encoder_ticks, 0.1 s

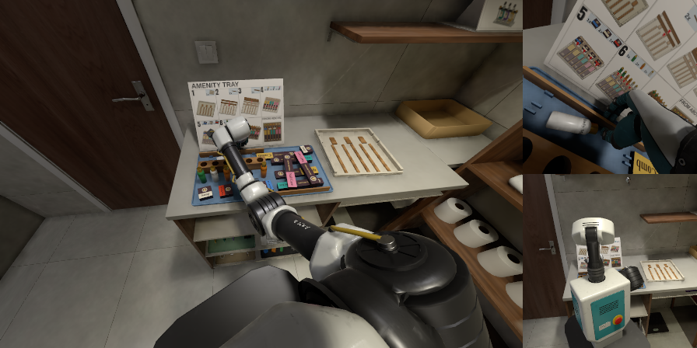R joints 44 1 66 -13 -73 23, 661 -284 26, 0 0 -100, 91 -40 0, 18, tips 15 31 124, 24 63 125, 6 63 125, -10 40 66, -22 39 60. Torso joints 332. Base. Head -32 47. Camera 83 -45 579, 55 -36 -76, -52 -85 2
2554,2064,2798,1896,1213,2310,18,15,31,124,24,63,125,6,63,125,-10,40,66,-22,39,60,332,0,0,2048,1689,2580

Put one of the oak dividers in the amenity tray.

2553,2064,2799,1896,1213,2310,13,15,35,124,24,59,125,6,59,125,-10,40,67,-21,39,60,332,0,0,2048,1689,2580
